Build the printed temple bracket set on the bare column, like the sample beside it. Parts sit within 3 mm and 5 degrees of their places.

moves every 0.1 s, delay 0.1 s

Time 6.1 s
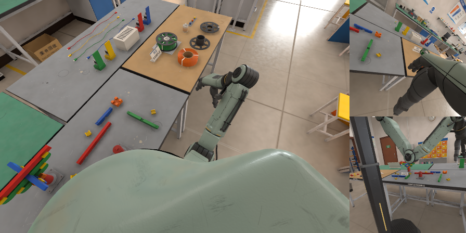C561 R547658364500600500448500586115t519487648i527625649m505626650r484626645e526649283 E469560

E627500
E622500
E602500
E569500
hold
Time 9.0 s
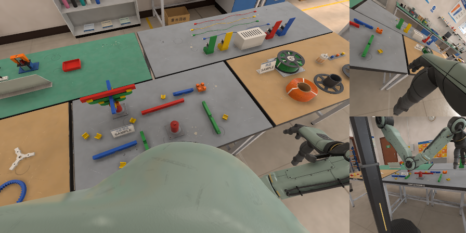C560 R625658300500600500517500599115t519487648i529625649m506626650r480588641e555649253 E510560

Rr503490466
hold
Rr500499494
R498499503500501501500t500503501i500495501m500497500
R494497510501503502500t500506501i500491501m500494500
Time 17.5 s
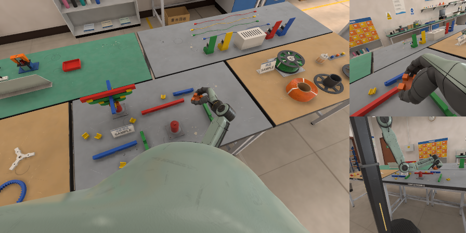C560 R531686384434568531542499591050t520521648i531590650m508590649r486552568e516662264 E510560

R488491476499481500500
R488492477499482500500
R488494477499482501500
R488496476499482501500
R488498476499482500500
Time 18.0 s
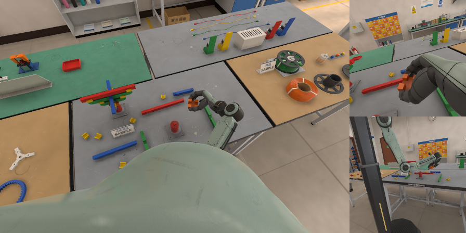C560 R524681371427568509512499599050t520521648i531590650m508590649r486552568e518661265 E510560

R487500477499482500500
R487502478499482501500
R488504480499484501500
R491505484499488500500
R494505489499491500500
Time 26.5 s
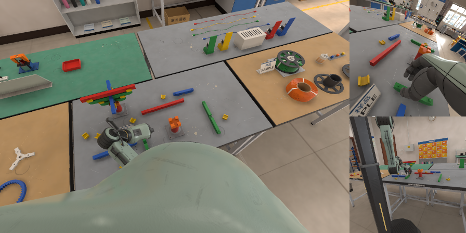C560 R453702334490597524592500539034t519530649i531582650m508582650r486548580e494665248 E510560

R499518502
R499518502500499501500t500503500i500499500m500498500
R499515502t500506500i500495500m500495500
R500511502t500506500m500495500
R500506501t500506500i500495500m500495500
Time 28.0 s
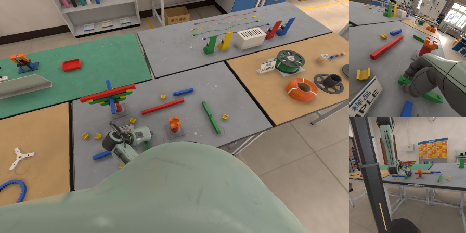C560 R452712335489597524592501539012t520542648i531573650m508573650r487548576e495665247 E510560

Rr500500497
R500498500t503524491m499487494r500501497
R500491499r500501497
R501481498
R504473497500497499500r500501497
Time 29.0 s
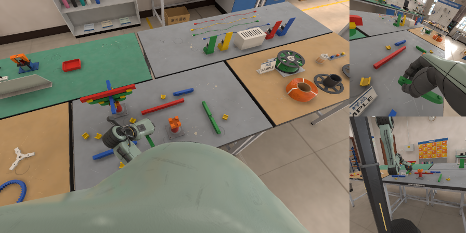C560 R458690335485597521582500557012t519541648i531573650m508572650r486551568e499665244 E510560

R516473504501481499500
R515477504501481499500
R515482504501482500500
R516486504501482500500
R516491504500482500500
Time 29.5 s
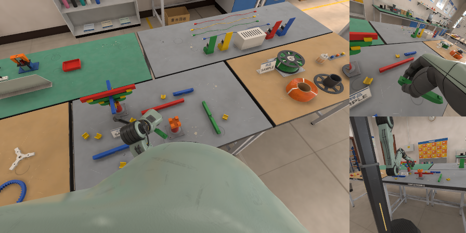C560 R466677337478596515556499583012t519541648i531573650m508572650r486551567e504665237 E510560

R515495504500482500500
R515499504501481499500
R515501504501481499500
R515502503501482500500
R516503503501482500500
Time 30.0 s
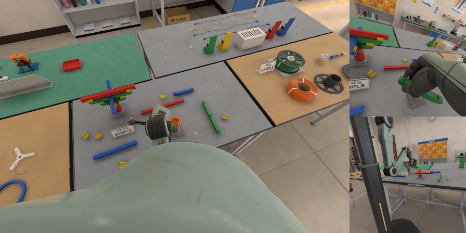C560 R474675339475596507523499597012t519541648i531573650m508572650r486551567e504665232 E510560

R516504504501482500500
R515504504501482500500
R515505504500482499500
R515505504500482499500
R514506504500482500500
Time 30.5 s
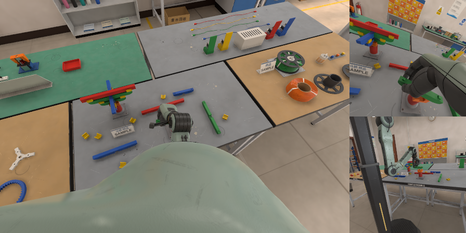C560 R482677340474596500491497600012t519541648i531573650m508572650r486551567e501665235 E510560

R512505504500484500500
R509503503500489499500
R506502502500493499500
R503501501500496500500
R502501500500498500500
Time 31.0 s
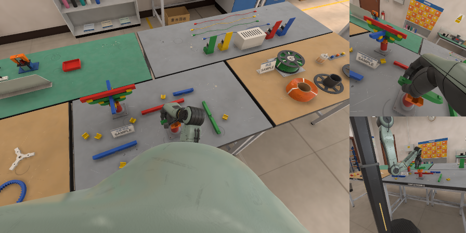C561 R488680342475597494466497594012t519541648i531573650m508572650r486551567e502665244 E510560

hold
hold
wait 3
R500504500501499500500
R500508500502499500500
R500509499502500500500
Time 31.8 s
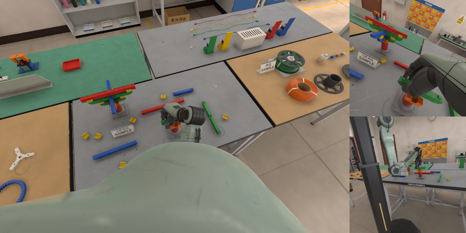C560 R488681342475597494463497593012t519541648i531573650m508572650r486551567e502665244 E510560

R500508499t502523492r500501500
R500507500
R500506500
R500504500
R500502500
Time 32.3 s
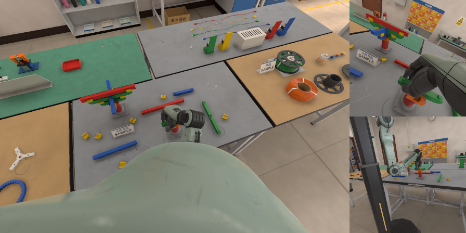C560 R488685342475597495463495593012t519541648i530573650m508572650r486552567e502665241 E510560

hold
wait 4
Rt501512496i499493498m500493497
Rt501500500i500499500m500499500
Rt500499500i500501500m500501500
hold
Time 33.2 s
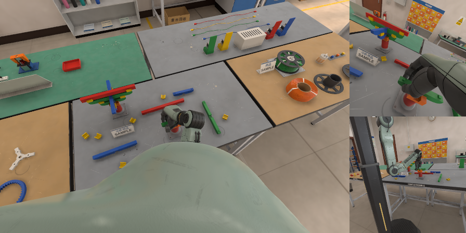C560 R488686342475597495463495593014t519540649i531573650m508572650r486552567e502665241 E510560

Rt500500499i500501500m500501500
Ri500501500m500501500
Rt500495500i500505500m500505500r500500501
Rt500491500i500508499m500508499r500498505
Ri500506500m500506500r500499506
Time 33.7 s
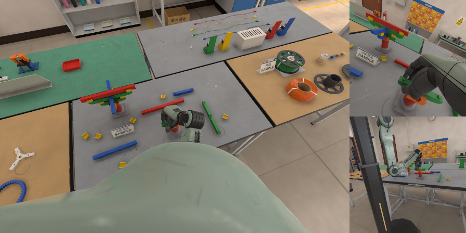C560 R488686342475597495463495593019t519538648i531576650m508575650r486552567e501665241 E510560

Rt500496500i500502500m500503500r500499506
Rr500499506
Rr500498505
Rt500501500r500498505
hold
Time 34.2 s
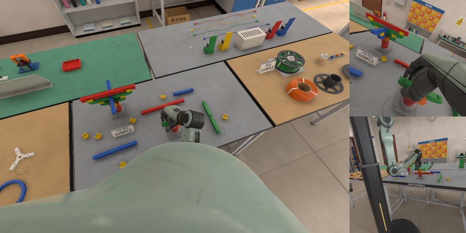C560 R488686342475597495463495593032t519530648i531581650m508581650r486550576e501665241 E510560

hold
R500492500
R501483502t500498500i500502500m500501500
R504480511
R506482522m500501500
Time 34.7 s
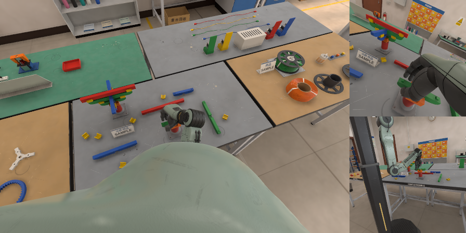C560 R489682342475597495463495593031t519531648i531581650m508581650r486548580e502665242 E510560

R508489535499501500500
R510498545
R511507548499501500500
R510513547499502500500
R510517546
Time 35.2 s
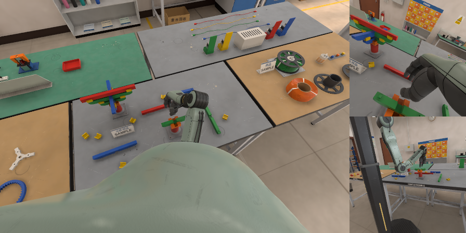C561 R493678359475597494464496593034t519529648i531583650m508582650r486548580e507663263 E510560

R510519546
R510520546500502499500
R509520545
R509519544501502499500
R509519543501502499500
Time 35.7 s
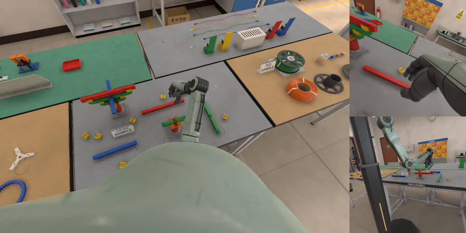C561 R499689388475596492466499594034t519529648i531583650m508582650r486548580e511655284 E510560

R508518540
R508517537501502499500
R507515534
R506513529500501500500
R505510522
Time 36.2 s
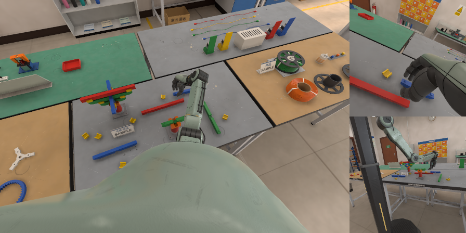C561 R503698409475597492469500595034t519529648i531583650m508582650r486548580e514644303 E510560

R504507515501501499500
R502505508
R500502503
hold
R500500501
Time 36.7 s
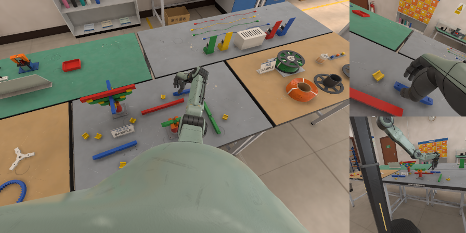C560 R505701417475597492469500595034t519529648i531583650m508582650r486548580e516636311 E510560

hold
hold
hold
R499507499
R498515499500501500500
R498519499
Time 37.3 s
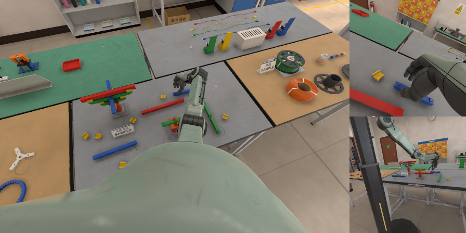C560 R505703417476597492470500595034t519529648i531583650m508582650r486548580e516636311 E510560

R498518499t500501500i500498500m500498500
R497515499t500505500i500495500m500494500
R498512499
R499507499t500504500i500495500m500494500
Rt500503500i500495500m500494500
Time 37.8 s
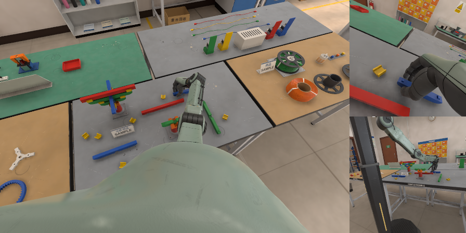C560 R503712417475597492470500596026t519533648i531579650m508578650r486548580e515635312 E510560

R500500500t500503500i500495500m500494500
Rt500504500i500495500m500494500
Rt500504500i500495500m500494500
Rt500499500i500495500m500499499
Ri500494500
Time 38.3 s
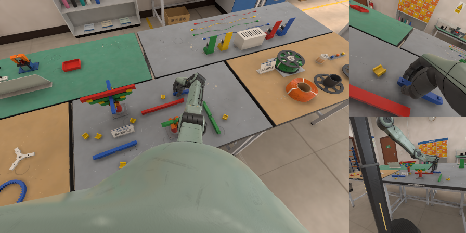C560 R503712417475597492470500596016t519536649i531571650m508570651r486548580e515635312 E510560

Rt500507498i500498499m500495498
Rt502518496i499495498m500491497r500501497
Rt503527492i498492496m499488495r500500496
Rt503527491i498489496m499487494
Ri498488495m499486494r500500497
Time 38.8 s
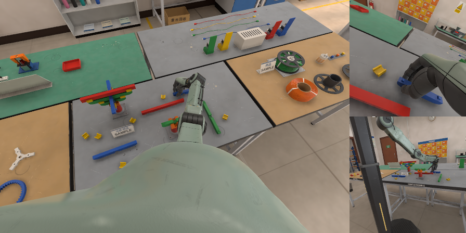C560 R503712417475597492470500596013t520538649i531570650m508569650r486549576e515635312 E510560

R500498500r500500497
R501491500r500500497
R503482500r500501497
R503474498500502500500r500501497
R502469495500505500500
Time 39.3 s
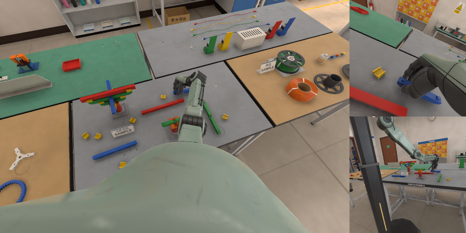C561 R504707417476597493471500596012t520538649i531569650m509569650r486549572e515636311 E510560

R500471490500508500500m498485493r500501497
R498474486500510500500
R497476484500511501500
R497474482500512501500r500501498
R497470480499514500500
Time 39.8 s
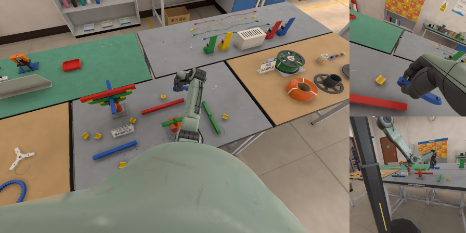C560 R504693411474597497486499599012t520538649i531569650m508569650r486550569e512647299 E510560

R497468478499516500500
R496471476499517500500
R495476475499517500500
R495484475500518500500
R496492475500519500500
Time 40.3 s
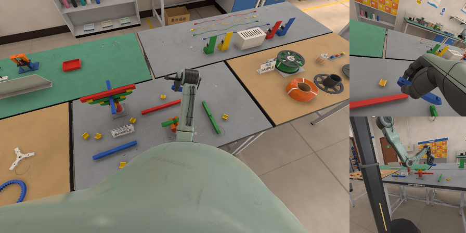C560 R502676397475597507521499598012t520538649i531569650m508569650r486551567e507655286 E510560

R496497474499519500500
R495500474499518500500
R495501475499518500500
R495501475499518500500
R495501474499519500500
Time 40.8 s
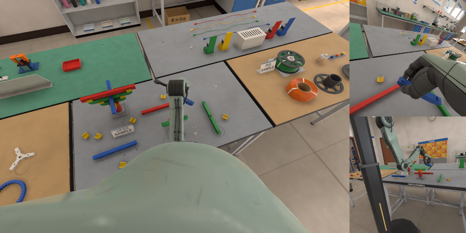C560 R500674383478596515554499584012t520538649i531569650m508569650r486551567e502660272 E510560

R495501474499519500500
R495501475499518500500
R495503475499518499500
R495505475499519499500
R495507475499519500500
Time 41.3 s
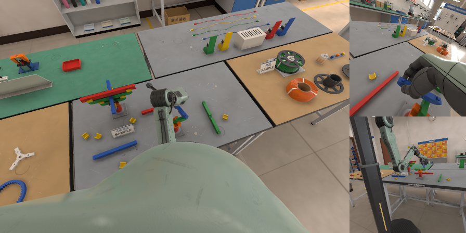C560 R498675370484596522579499562012t520538649i531569650m508569650r486551567e498663262 E510560

R495509477499517500500
R496510480499515500500
R497508486499511500500
R498506491499507500500
R498504495
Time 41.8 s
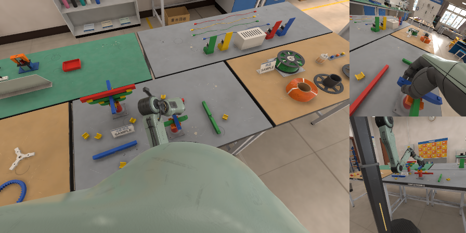C560 R496679359492596526594499534012t520538649i531569650m508569650r486551567e497664256 E510560

R499503498499501500500i497489496m499485492
hold
hold
hold
hold
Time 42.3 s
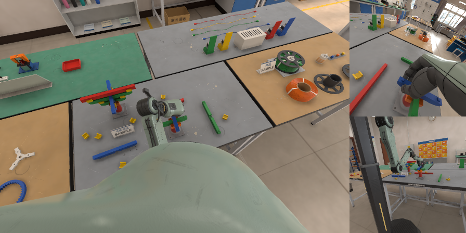C560 R496680357492596525595499532012t520538649i530569650m509568650r486551567e497664256 E510560

hold
R500500500499499499500
R500502500499498498500
R499503500499497498500
R499503500498496498500
R500504500t501525491m498485492
R500506500499499499500
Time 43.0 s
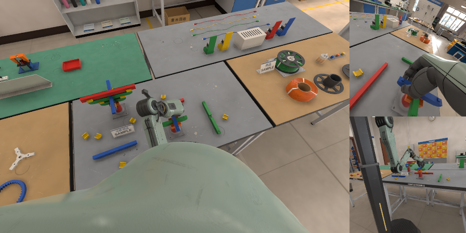C560 R496681357494597523593497536012t521538649i530570650m509568650r486551567e497664256 E510560

R500507500
R500506500
R500506499
R500505500
R500503500
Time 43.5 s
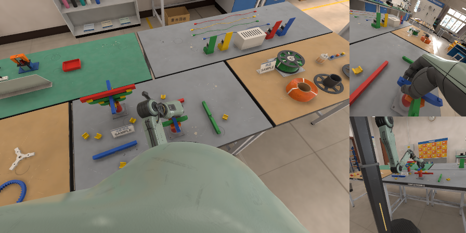C561 R496685357495598521593497537012t520538649i530570650m508568650r486551567e497664254 E510560

hold
hold
R500500500t500525491i499489496
hold
hold
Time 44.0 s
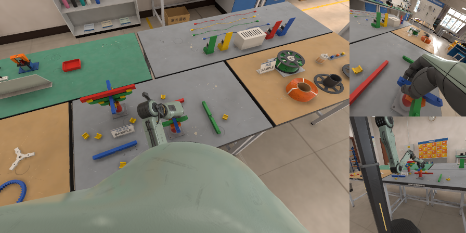C560 R496685357494597522593497537012t520538649i531569650m508568650r486551567e497664254 E510560

hold
Rt500513496i499495498m499492496
Rt500501500i499500500m500499500
Rt500499500i500501500m500501500
Ri500501500
Ri500501500m500501500
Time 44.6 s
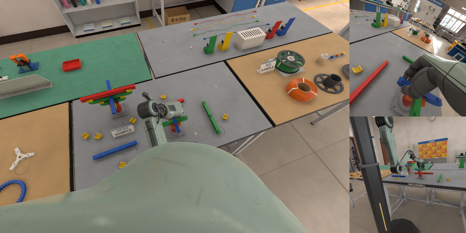C560 R496685357494597522593497537015t520536649i531570650m508569650r486551567e497664254 E510560

Rt500500499i500501500
Rt500496500i500506500m500505500r500500501
Rt500492500i500509500m500513499r500498506
Rm500511499
Rt500498500i500505500m500506500r500499506
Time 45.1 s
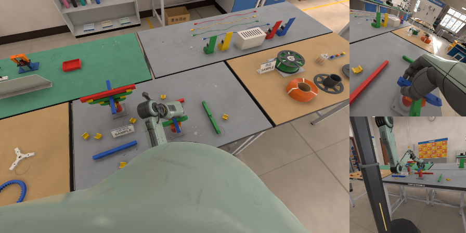C560 R496685357495597522593497537025t520532649i531576650m508575650r486551569e497664254 E510560

Rt499502500r500499507
Rr500499506
R500497500
R500490499t500501500r500500502
R500484499
